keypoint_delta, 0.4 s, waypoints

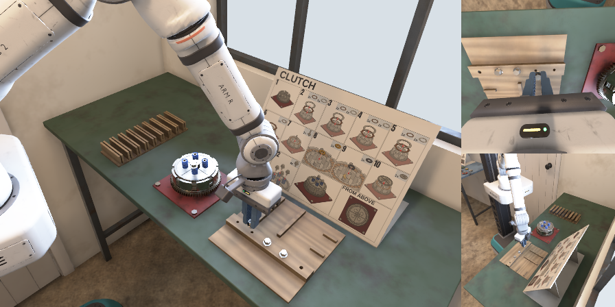R 50 614 533, -1 100 0, -77 -1 64, 11. Camera 672, 0 62 78, 100 -1 0

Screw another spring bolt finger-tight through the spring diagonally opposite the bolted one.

R459453560495499520502499480
